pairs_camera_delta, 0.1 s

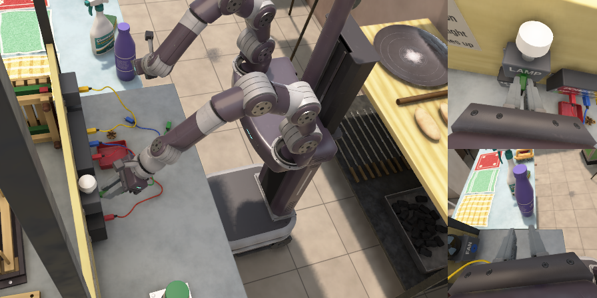R -284 -287 1507, -44 -16 89, 87 -31 38, 27. L -321 118 1235, -77 52 38, -31 -82 49, 13. Base. Camera 1324, 14 -55 -82

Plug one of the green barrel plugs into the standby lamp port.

R: position x=+1 y=-1 z=+0 | L: position x=+2 y=-1 z=+0 rotation rx=+0.0 ry=+0.0 rz=+0.1 grip=+15 | base forward=+0 left=+0 turn_left=+0.0
